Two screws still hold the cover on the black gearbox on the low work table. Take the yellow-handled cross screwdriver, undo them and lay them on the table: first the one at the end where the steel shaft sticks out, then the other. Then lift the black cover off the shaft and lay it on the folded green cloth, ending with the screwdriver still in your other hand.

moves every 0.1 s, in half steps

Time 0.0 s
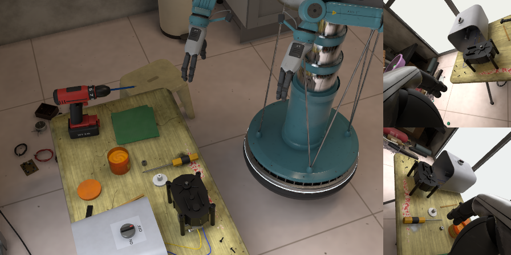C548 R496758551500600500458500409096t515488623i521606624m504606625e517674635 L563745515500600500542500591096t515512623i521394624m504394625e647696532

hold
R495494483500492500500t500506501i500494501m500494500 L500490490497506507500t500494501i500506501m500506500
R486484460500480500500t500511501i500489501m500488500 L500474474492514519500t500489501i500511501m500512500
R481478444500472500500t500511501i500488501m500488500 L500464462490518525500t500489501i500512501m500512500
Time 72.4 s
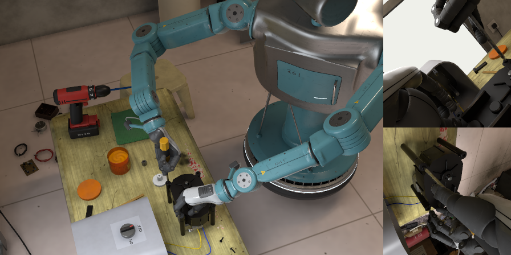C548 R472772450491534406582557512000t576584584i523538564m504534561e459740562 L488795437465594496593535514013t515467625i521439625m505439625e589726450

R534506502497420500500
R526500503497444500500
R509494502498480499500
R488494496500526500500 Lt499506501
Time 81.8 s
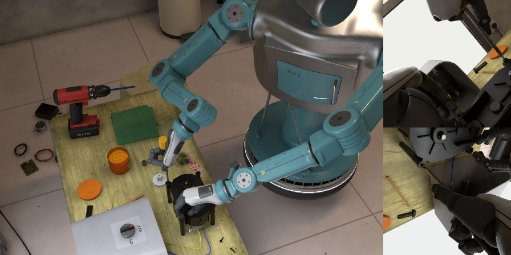C548 R457770470408533523500556417000t576584583i523538564m504534562e474761539 L488795437465594496593535514013t515467625i521439625m505439625e589725450

R506504512503534500500 Lt499506501
R502510504
R500512500503502500500
R498510493502482501500
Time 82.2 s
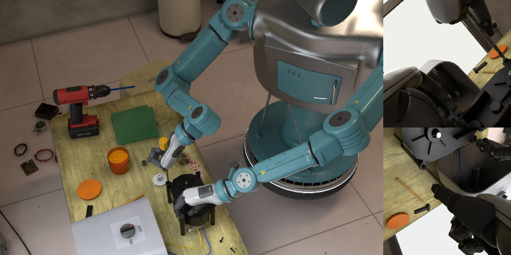C548 R458771472413533537487556418000t576584583i523538564m504534562e477762535 L488795437465594496593535514013t515467625i521439625m505439625e589725450

R496508479502448501500
R495508468503424500500
R499508463503414500500 Lt499507501
R507508462502412501500
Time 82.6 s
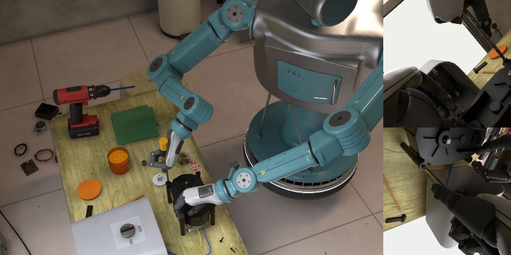C548 R457771464406533493525557422000t576584583i523538564m504534562e469758548 L488795437465593496592535514013t515467625i521439625m505439625e589726450

R513508464502412501500
R518510468502412501500 Lt499507501
R523510472500412500500
R526510477500416500500
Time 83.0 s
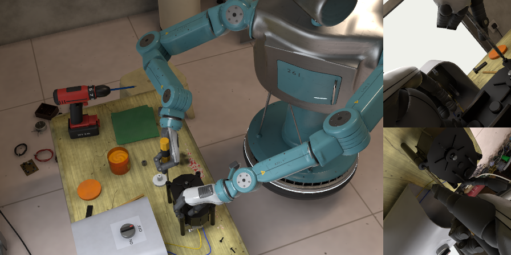C548 R461771455428533439567557452000t576584583i523538564m504534562e461745562 L488795437465593496592535514013t515467624i521439625m505439625e589726451

R527510483500424500500
R524510489498430499500
R525510492498432499500 Lt500507501
R525508494498432499500
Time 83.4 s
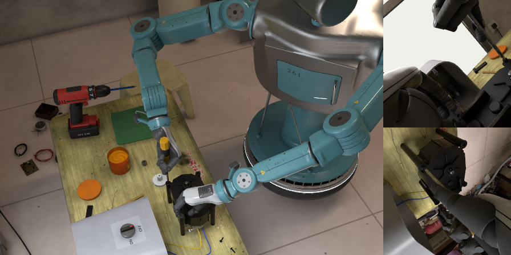C548 R469771451468533411582557492000t576584583i523538564m504534561e457736564 L488795437465593496592535514013t515467624i521439625m505439625e589726451

R529510495500428500500
R533508501497422500500
R530504504497430500500
R517496501498460499500
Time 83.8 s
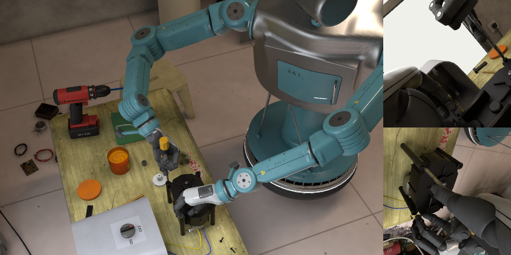C548 R477771451516534407575557533000t576584583i523538564m504534562e458739556 L488796437465594496593535514013t515467624i521439625m505439625e589726451

R498492499498502499500
R480494496499548502500
R467498499499572502500
R469500501500574500500 Lt500506502
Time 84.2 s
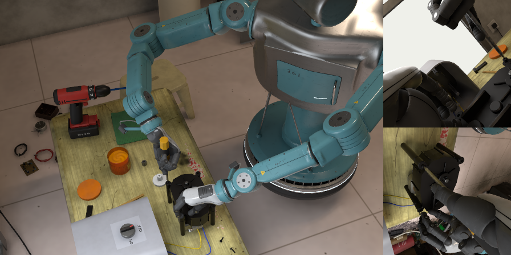C548 R472770450492533406581557514000t577584583i523538564m504534562e458737561 L487796437465594496593535514013t515467624i521439625m505439625e589726450

R472500506500570500500
R474498510498568499500e505508517
R473500514498570499500
R472502513501574498500
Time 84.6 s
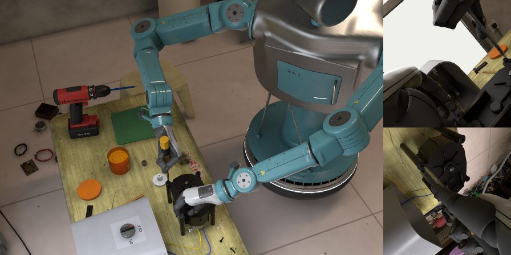C548 R465771453448533421578557473000t577584583i523538564m504534562e458738565 L487795437465594496593535514013t515467624i521439625m505439625e589726451

R471500517500582500500
R471500526500588500500 Lt499506501
R478500531500588500500
R486500527500570500500
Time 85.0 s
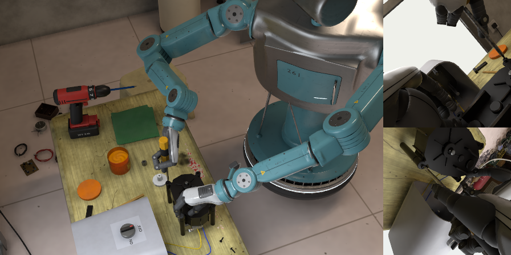C548 R458770459413533464549556433000t577584583i523538564m504534562e463750556 L488795437465594496593535514013t515467624i521439625m505439625e589725451

R493500515500536500500
R498500506500512500500
R499502502
hold
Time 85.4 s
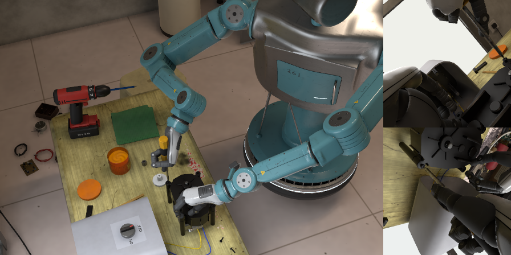C548 R457770462408533479537556426000t577584583i523538564m504534562e465753552 L488795437465594496593535514013t515467624i521439625m505439625e589726451

R498502506502518501500
R496500520502552501500
R498502532501576498500
R502502535501586498500
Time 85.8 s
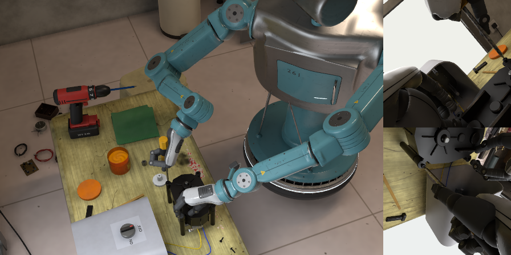C548 R457770467406533508513556418000t577584583i523538564m504534562e470757543 L488795437465594496593535514013t515467624i521439625m505439625e589726451

R506502528500568500500
R506504515500534500500
R502506504502510501500
R500510500
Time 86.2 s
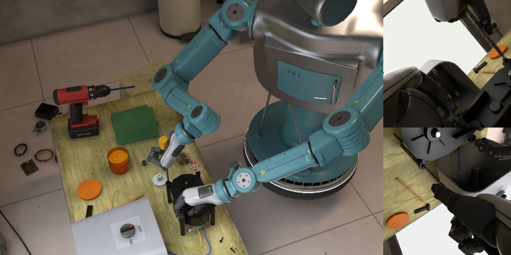C548 R458771472413533537487556418000t577584583i523538564m504534562e475760535 L488795437465594496593535514013t515467624i521439625m505439625e589726451

R499510492502482501500
R495508478503448500500
R496508466503422500500
R500508464502414501500 Lt500506502
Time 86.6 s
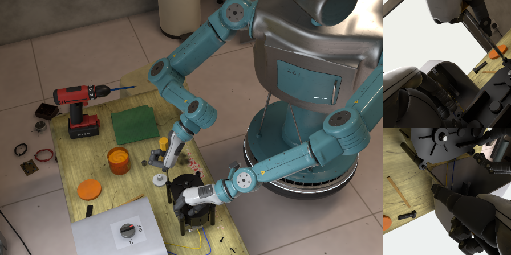C548 R457771467406533508513557419000t576584583i523538564m504534562e471758543 L488795437465593496592535514013t515467624i521439625m505439625e589726451

R505508465500414500500
R512508466500412500500
R519510467502412501500
R524510470502412501500
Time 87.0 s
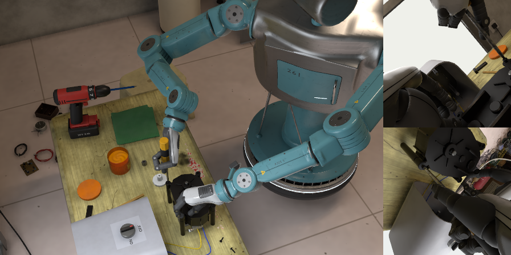C548 R460771457419533452558557442000t576584583i523538564m504534562e462747559 L488795437465593496592535514013t515467625i521439625m505439625e589726451

R524510476500416500500
R524510483498424499500
R524510489498430499500
R525508492497434500500
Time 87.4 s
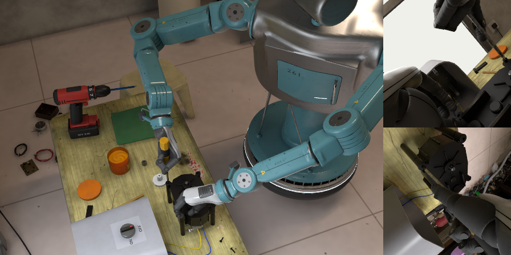C548 R467771452457534416580557482000t576584583i523538564m504534561e457736564 L488795437465593496592535514013t515467625i521439625m505439625e589726451

R525508494497434500500
R528510494500430500500
R532510498500422500500
R533504504497428500500 Lt499507501
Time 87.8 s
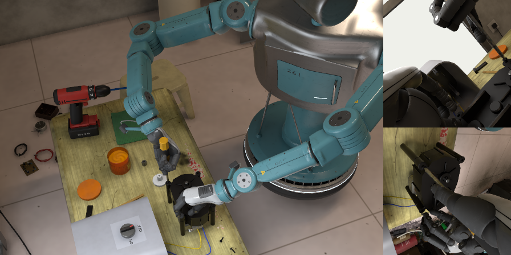C548 R474771450503534406579556524000t576584583i523538564m504534561e458737559 L488795437465593496592535514013t515467625i521439625m505439625e589726451

R519496505496456499500
R500494500498498499500
R481494495500544500500
R467498496500570500500
